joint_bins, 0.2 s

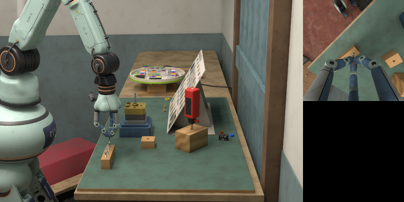R joints 26 24 124 5 27 -49, 351 -182 100, 0 -1 -100, 95 32 0, 0, tips 0 -9 146, 7 4 145, -7 4 145. Torso joints 306. Base. Camera 614 -1718 693, -7 95 -29, 100 6 -2

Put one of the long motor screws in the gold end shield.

117 116 127 124 141 137 0 128 128 128 128 128 128 128 128 128 128 128 128 128
